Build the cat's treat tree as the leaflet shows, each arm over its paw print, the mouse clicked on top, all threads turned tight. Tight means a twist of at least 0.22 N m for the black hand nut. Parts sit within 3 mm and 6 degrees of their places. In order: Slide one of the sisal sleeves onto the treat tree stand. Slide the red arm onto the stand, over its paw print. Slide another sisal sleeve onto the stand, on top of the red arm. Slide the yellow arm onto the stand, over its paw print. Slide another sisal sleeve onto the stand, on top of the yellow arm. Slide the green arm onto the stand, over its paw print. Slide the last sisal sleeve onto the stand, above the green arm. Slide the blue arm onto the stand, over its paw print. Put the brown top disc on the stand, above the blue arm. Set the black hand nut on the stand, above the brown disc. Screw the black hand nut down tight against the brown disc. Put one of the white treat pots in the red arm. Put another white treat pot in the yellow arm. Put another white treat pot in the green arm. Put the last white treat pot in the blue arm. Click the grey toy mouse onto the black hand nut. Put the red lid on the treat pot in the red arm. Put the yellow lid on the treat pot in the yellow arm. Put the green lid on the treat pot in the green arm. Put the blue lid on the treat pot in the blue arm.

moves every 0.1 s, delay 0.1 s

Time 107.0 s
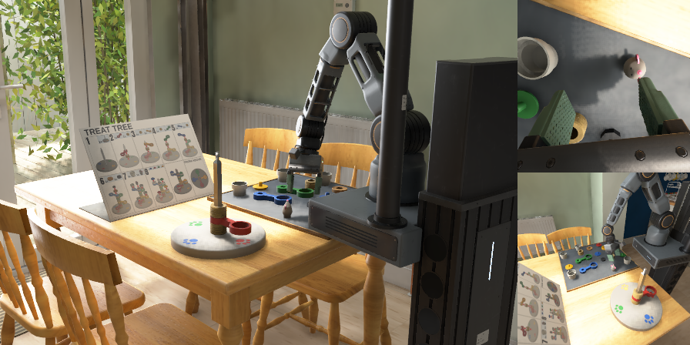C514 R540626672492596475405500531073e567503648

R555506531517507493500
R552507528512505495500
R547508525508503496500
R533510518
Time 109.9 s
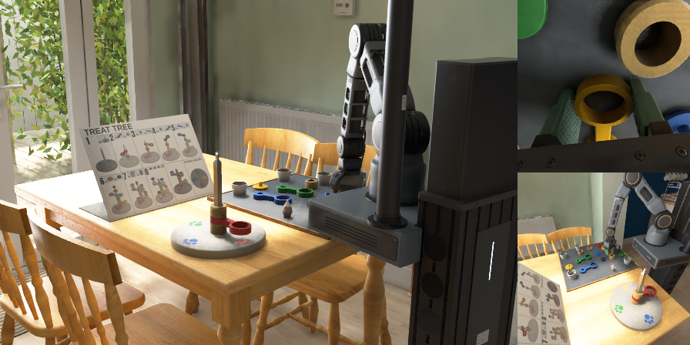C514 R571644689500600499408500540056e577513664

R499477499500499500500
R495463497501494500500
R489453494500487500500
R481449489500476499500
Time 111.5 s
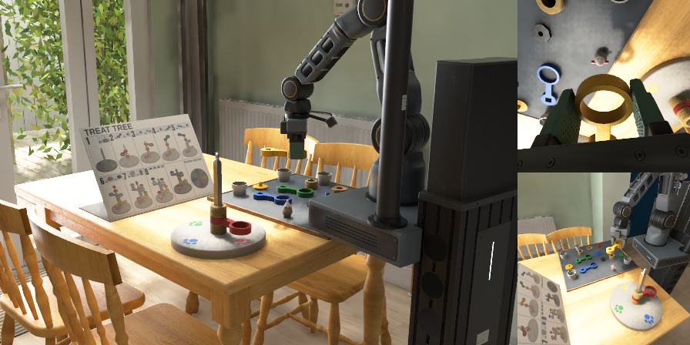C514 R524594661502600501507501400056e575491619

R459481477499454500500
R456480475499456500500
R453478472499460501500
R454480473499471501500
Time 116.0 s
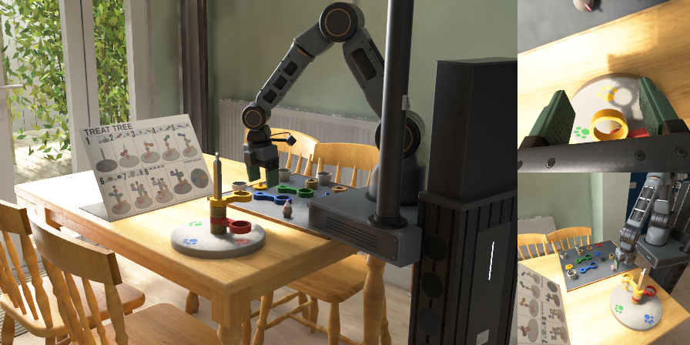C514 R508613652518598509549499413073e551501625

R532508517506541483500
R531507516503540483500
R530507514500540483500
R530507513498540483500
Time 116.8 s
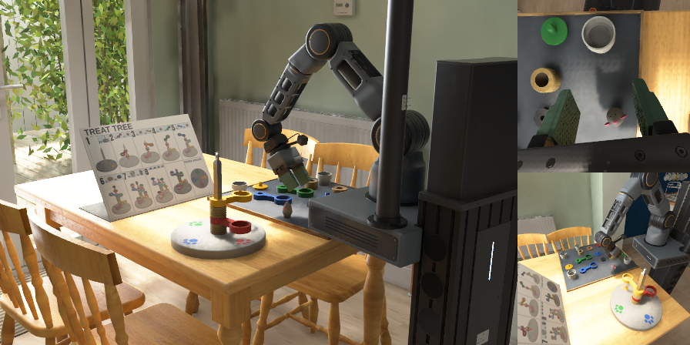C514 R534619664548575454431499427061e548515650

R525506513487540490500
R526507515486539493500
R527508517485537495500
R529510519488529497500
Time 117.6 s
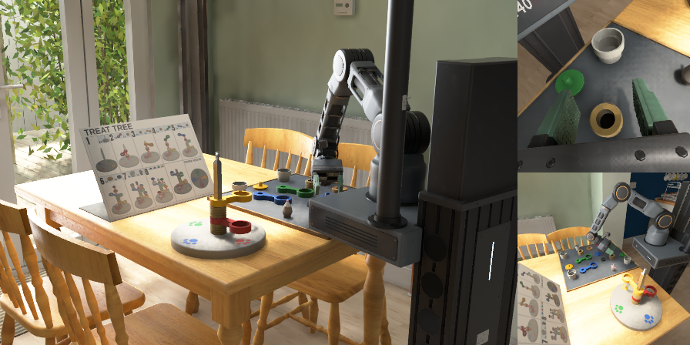C514 R555627677500549413400500499061e569532676

R501502501
hold
hold
R500506500
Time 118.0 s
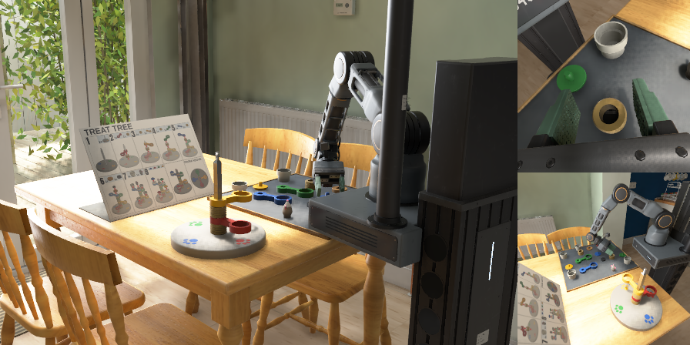C514 R556628678501549413400500499061e569533676

R500512500
R500516500
R500517500
R500515500
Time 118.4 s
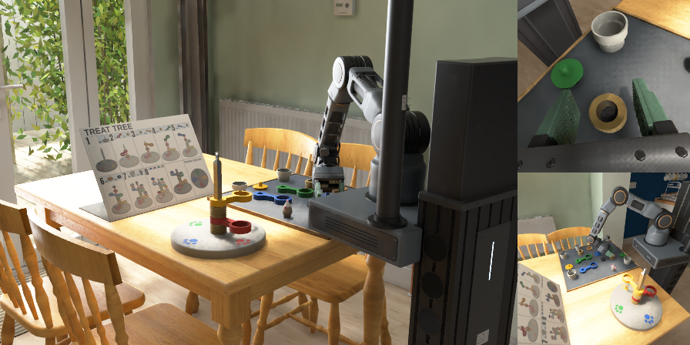C514 R556634677501549413400500499061e568538678

R500513500
R500507500
hold
hold
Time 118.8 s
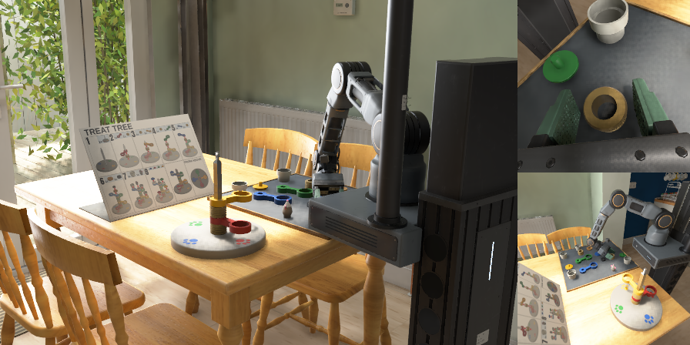C514 R556638677501549413400500499061e568540679

R500500500500500500473
hold
hold
hold
hold
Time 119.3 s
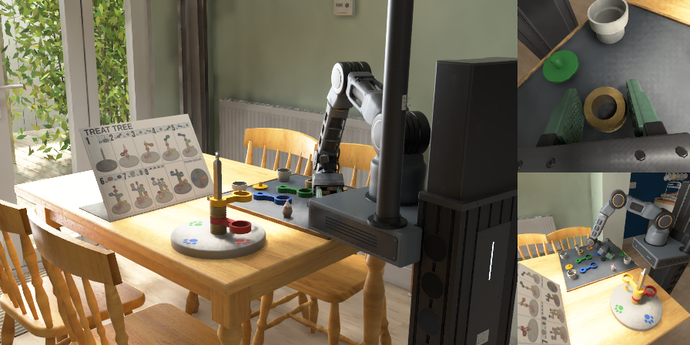C514 R556638677501549413400500499045e568540679

hold
hold
hold
R499490499
R495479497500500500490
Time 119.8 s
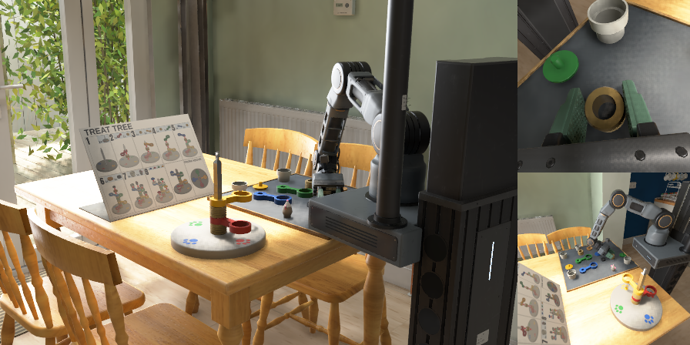C514 R556637677501549413400500499041e568539679

R485470490
R474464483
R465461477
R460462474
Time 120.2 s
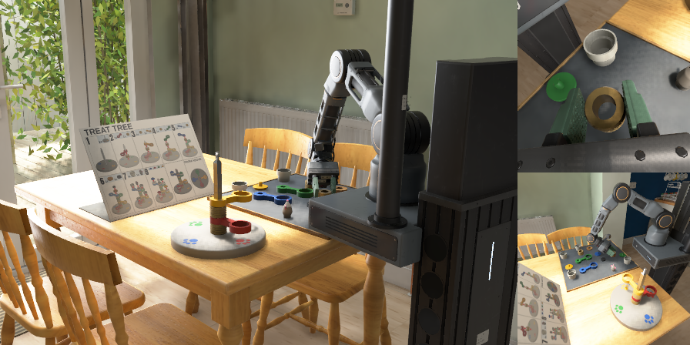C514 R547623672501550413400500499041e563526670

R457465473
R457467472
R456467471
R456467471
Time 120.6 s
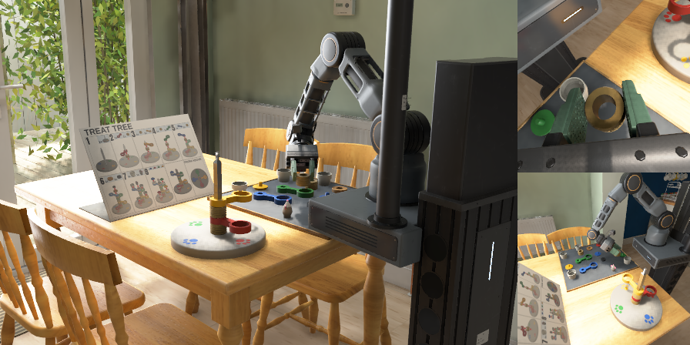C514 R529608660502550413400500498041e556515657

R456467472
R456467472
R456466471
R456467471
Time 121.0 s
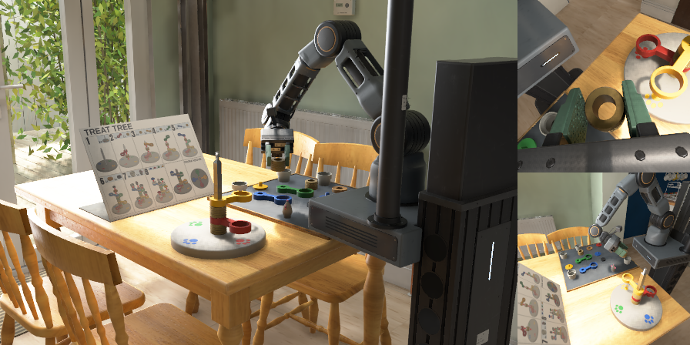C514 R509593647502550413400500498041e551509645

R456467472
R455467472
R455467472
R456469472
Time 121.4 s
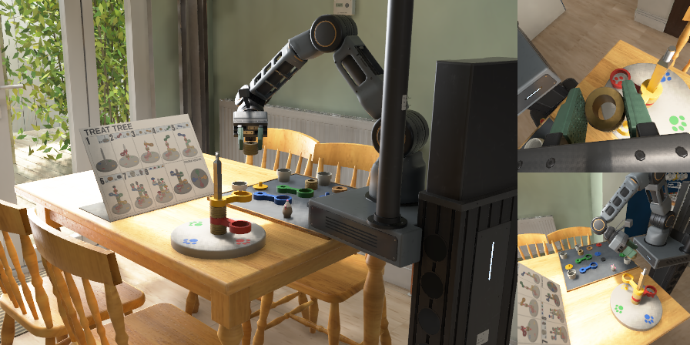C514 R490579634502550413400501498041e547507636

R460478474
R466489478
R477502487
R488510494
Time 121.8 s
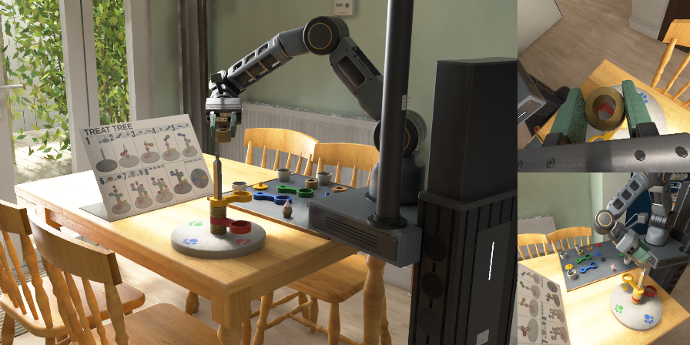C514 R475571624502550413400501498041e542509633

R496509498
hold
hold
hold
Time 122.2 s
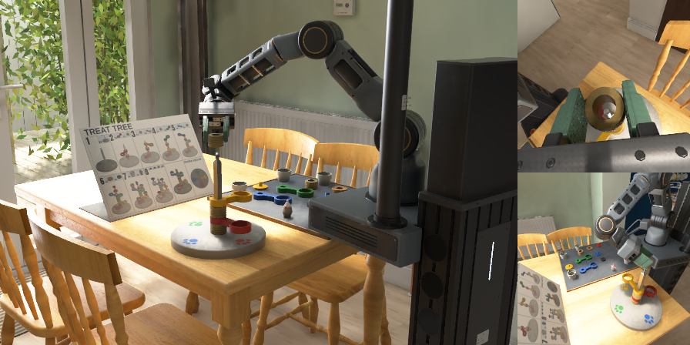C514 R472574623501549413400500499041e540511633

R502505498
R503510496501500500500
R502514497
R501516499
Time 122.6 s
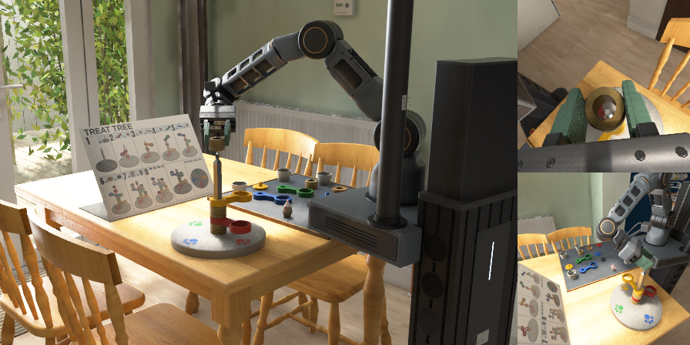C514 R473578621501550414400500499041e539512633

R500517500
R500515500
R500513500
R500511500
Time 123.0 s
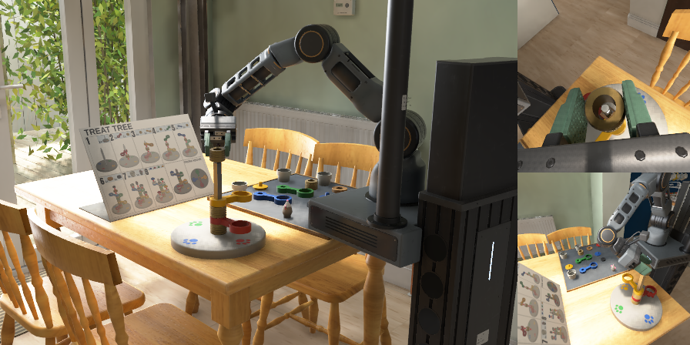C514 R473584621501550414400500499041e537514634

R500512500
R500516500
R500523500
R500528500
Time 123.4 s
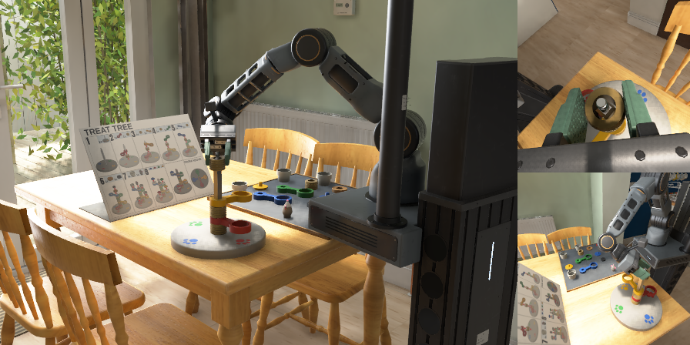C514 R473592621501550414400500499041e534517635

R500531501
R500531501
R500527500
R500521500
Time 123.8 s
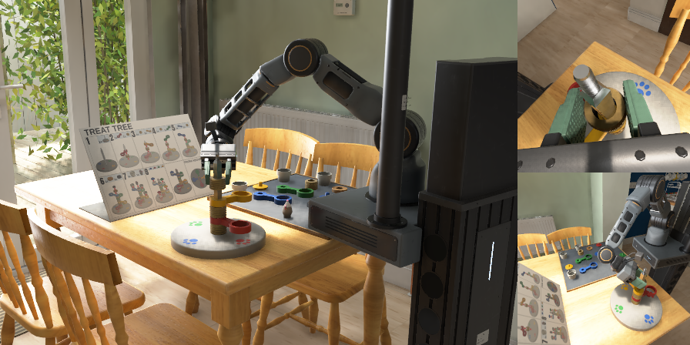C514 R473605621501550413400500499043e530524637

R500513500
R500508500500501500517
R500504500
R501502500500500500500
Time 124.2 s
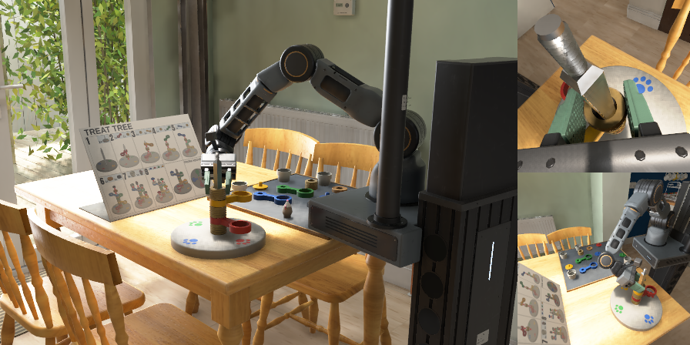C514 R473610621501550413400500499048e528527638

hold
hold
hold
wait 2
R500496510
